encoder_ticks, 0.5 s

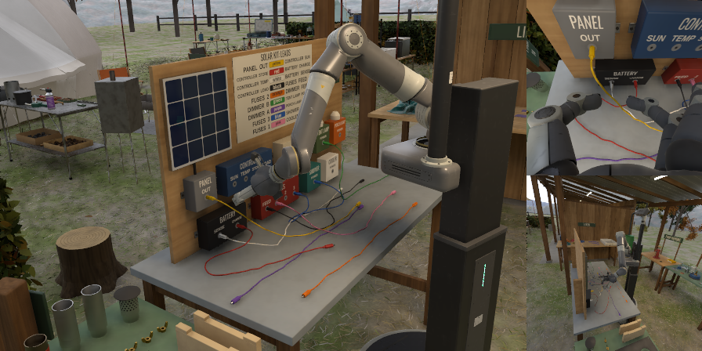R joints -58 47 24 108 98 -69 71, 386 552 232, 77 18 -62, 23 -97 0, 38, tips 0 -32 158, 30 124 157, 0 29 160, -30 124 158. Torso joints 897. Base. Camera -923 1365 851, 78 -53 -33, -57 -82 -4
1392,2583,2320,3280,3167,1259,2856,38,0,-32,158,30,124,157,0,29,160,-30,124,158,897,0,0,2048

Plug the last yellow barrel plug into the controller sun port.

1520,2498,2366,3431,3219,1383,2786,38,0,-32,158,30,124,157,0,30,161,-30,125,157,898,0,0,2048
